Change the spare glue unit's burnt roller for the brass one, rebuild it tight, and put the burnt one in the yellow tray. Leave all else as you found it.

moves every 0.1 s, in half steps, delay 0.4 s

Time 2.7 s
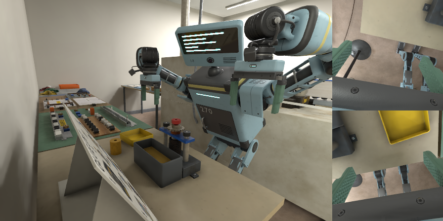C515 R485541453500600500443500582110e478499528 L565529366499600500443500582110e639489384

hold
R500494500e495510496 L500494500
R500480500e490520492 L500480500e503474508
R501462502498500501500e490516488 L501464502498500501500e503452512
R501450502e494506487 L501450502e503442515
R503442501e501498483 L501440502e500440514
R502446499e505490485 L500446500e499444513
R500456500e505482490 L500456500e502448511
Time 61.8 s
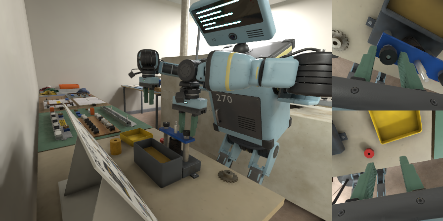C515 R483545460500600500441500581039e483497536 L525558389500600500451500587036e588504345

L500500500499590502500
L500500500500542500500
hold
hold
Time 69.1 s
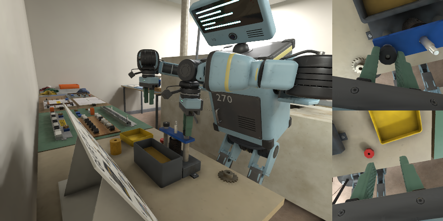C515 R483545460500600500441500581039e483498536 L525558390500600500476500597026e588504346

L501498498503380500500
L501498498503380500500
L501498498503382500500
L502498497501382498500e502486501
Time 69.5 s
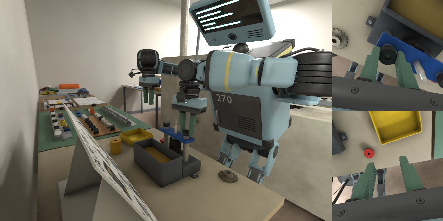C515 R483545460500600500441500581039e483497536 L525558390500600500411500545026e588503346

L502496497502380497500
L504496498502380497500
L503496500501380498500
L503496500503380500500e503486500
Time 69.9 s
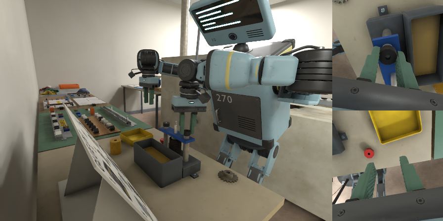C515 R483545460500600500441500581039e483497536 L525558390500600500413500451026e588501346

L503496500503380500500
L503498500502382497500
L503500500502412497500
L503500500501460498500
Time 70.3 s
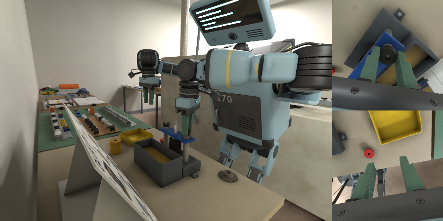C515 R483545460500600500441500581039e483497536 L525557390500600500471500404026e588499346

L503500500500490500500
hold
hold
L501490498
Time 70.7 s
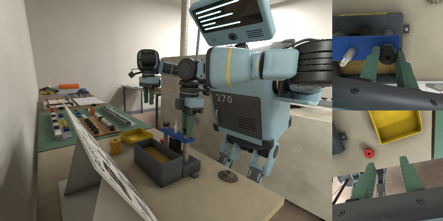C515 R483545460500600500441500581039e483497536 L525557390500600500542500409026e588498346

L501472498
R508500486500514500500 L513470489500530500500
R519500464500536500500e494484464 L534484473499576502500e536494477
R529500440500560500500 L547508460499600502500
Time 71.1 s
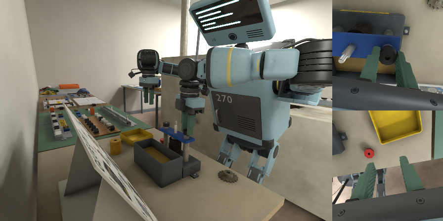C515 R483545460500600500441500581039e483497536 L525557390500600500543500410025e588498346

R540498418500580500500e495460418 L549530456499602502500
R548502406501592498500e508428404 L551548458497600500500e530522482
R550500400500602500500e529394392 L548558458497604500500e550534472
R550500398500608500500e546392385 L547564460499610502500e554544473
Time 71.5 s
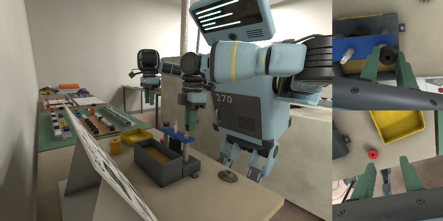C515 R485545455500600500457500590039e482495529 L529553386500600500508500400025e595497342

R551506396500610500500e546430382 L546576464499612502500e549546476
R548512399499606502500e541466389 L538578468497612500500e542536483
R533536430500574500500 L526580477497612500500e527536490
R517556466498538499500 L517576483497612500500e519532494
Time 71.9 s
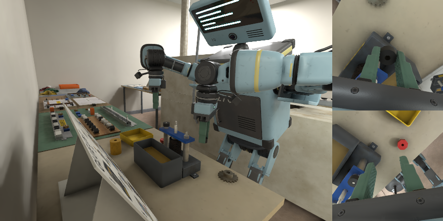C515 R497545432501600500535499594039e487476506 L541565376500600500429500430025e606504335

R504560491498516499500 L511572491497614500500e506530499
R501542498 L504558495497616500500e499520502
R502526501 L501544498499608502500e496514502
L500528500499592502500
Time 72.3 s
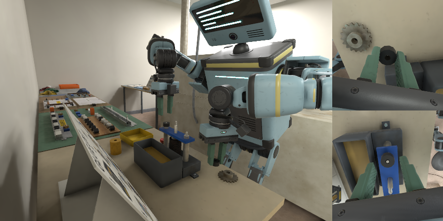C515 R504550416500600501578499562039e493474488 L547580371500600500400500495025e613512333

L500514500499558502500
L499504502500522500500
hold
L500500500500500500500
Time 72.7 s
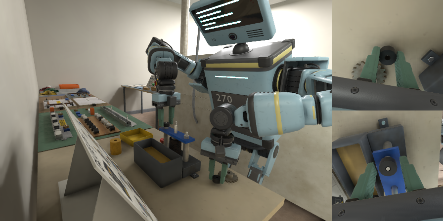C515 R505558416500600500581500559039e492476487 L548592370500600500428500569025e613516333

R500500500500498500500 L500500500500500500514
R500500500500478500500
R500500500500454500477
R500500500500460500500
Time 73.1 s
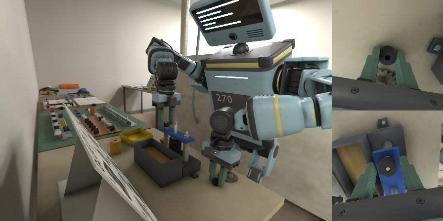C515 R505558416500600500581500559039e492476487 L548593370500600500441500581025e613516333

R500500500
hold
R500500500500496500500
R500500500500462500500 L500488500
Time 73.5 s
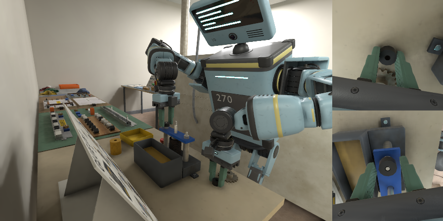C515 R505558416500600500567500574027e491478487 L548593370500600500441500581025e613516333

R500500500500418500500e493514503 L501470498500500500493
R500500500500394500500 L509436487
R500500500500390500500e489520505 L522406474
R499500502500388500500 L530384465
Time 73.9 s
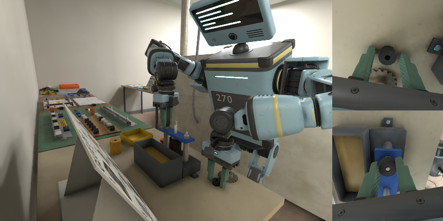C515 R505558416500600500561500579026e491479488 L548593370500600500441500581039e613516333

R499500502500388500500e492516504 L535376461
R499498502498388499500 L535378461
R499498502498388499500e494516505 L533380462e551454498
R500498503498388499500 L525402469e535458503
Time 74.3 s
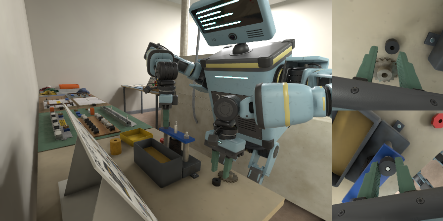C515 R505558416500600500489500599025e489483488 L551577366500600500441500581032e621506331

R500498503498390499500 L519436477498500499500
R499498502498390499500 L511470488
R499498502498388499500e494516505
R499498502498388499500
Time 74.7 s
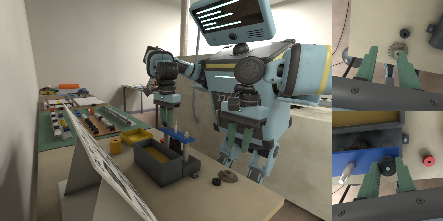C515 R505558416500600500413500549025e488487489 L559549357500600501441499581032e632497331

R498498503498388499500e495514504
R498498503498388499500
R498498503500388500500e496514502
R498498503500388500500
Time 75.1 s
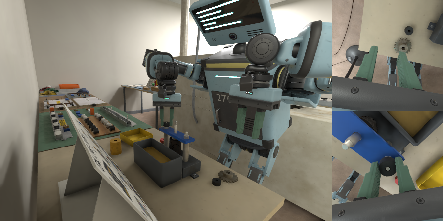C515 R505558416500600500402500480025e486491489 L561545356500600500441500581032e633496331

R498498503500388500500e498508503
R496498502500390500500 L500500500
R497498500500390500500e498506503
R497498500500388500500
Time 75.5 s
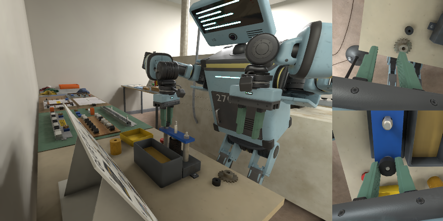C515 R505558416500600500459500409025e485494489 L561545356500600500441500581032e633496331

R497498500500388500500
R497498500500388500500e498508503
R497498500500388500500
R497498500500388500500e499504502
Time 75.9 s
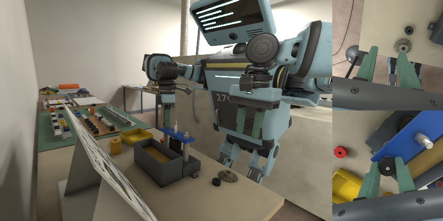C515 R505558416500600500529500404025e485496490 L561545356500600500441500581032e633496331

R497498500500392500511
R497498500500426500500
R500500500500468500500
hold
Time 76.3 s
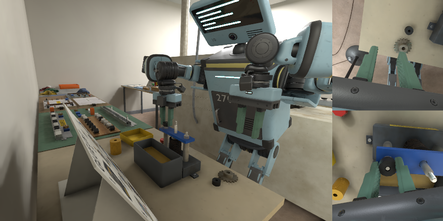C515 R505558416500600500591500457025e484498490 L561545356500600500441500581032e633496331

R503500500500504500500
R500500500500540500500
R500500500500586500500e502488501
R500500500500612500500
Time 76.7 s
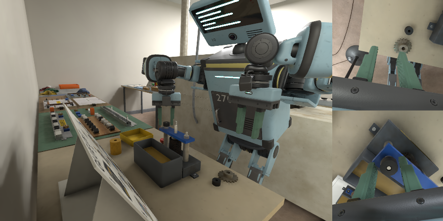C515 R504558416500600500600500500036e484499490 L560545356500600500441500581032e633496331

R500500500500618500500e503486500
R500500500500620500500
R500498500500620500500
R502500501501620498500e502490497
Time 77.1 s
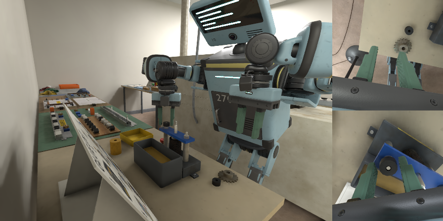C515 R504558416500600500586500450036e485498490 L561545356500600500441500581032e633496331

R500500500501620498500
R500500500502618501500e504484498
R500500500502618501500
R500500500500620500500e505482496
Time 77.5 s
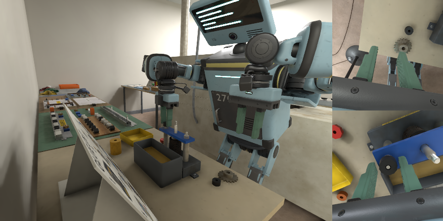C515 R505558416500600500515500401036e485496490 L560545356500600500441500581032e633496331

R500502500500620500500
R500498500500618500500
R500500500500618500500e505484496
R500500500500620500500
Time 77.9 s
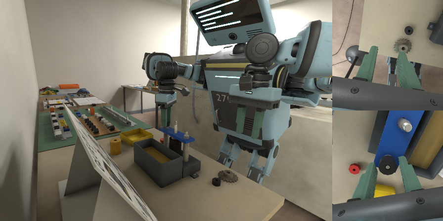C515 R505558416500600500442500419036e486492489 L561545356500600500441500581032e633496331

R500500500500620500500e506482499
R500498500500618500500
R500498500500618500500e508478496
R500502500501618498500
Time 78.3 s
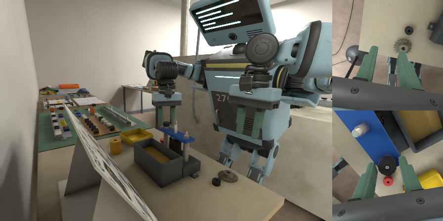C515 R504558416500600500400500494036e486489489 L560545356500600500441500581032e633496331

R500500500500620500500e506480495
R500500500500620500500
R500500500500618500500e510478497
R500500500500618500500
